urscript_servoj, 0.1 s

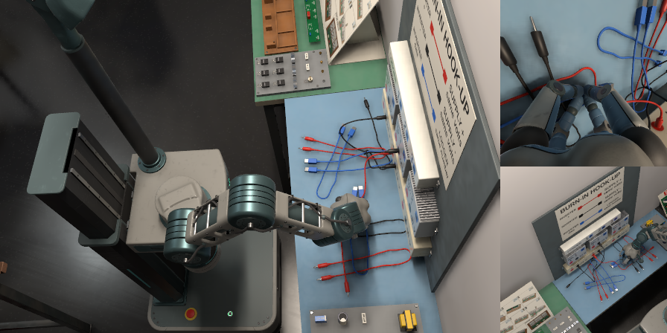R joints 66 -65 37 106 -32 28 -19, 531 2 21, 9 46 -88, 80 49 34, 3, tips 0 -12 156, 11 0 161, 0 9 161, -13 0 156. Torso joints 527. Base. Camera 469 -579 1377, -15 48 -87, 99 3 -16
servoj([1.1467, -1.1299, 0.6378, 1.8518, -0.5534, 0.4950, -0.3231])
rq_move(250)
set_thumb([0.000, -0.012, 0.156])
set_index([0.011, 0.000, 0.161])
set_middle([0.000, 0.009, 0.161])
set_ring([-0.013, 0.000, 0.156])
set_torso([0.527])
set_base([0.000, 0.000, 0.0000])

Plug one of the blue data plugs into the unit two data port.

servoj([1.1436, -1.1300, 0.6495, 1.8519, -0.5523, 0.4868, -0.3236])
rq_move(255)
set_thumb([0.000, 0.008, 0.144])
set_index([-0.027, 0.000, 0.131])
set_middle([0.000, -0.028, 0.131])
set_ring([0.017, 0.000, 0.136])
set_base([0.000, 0.000, -0.0001])
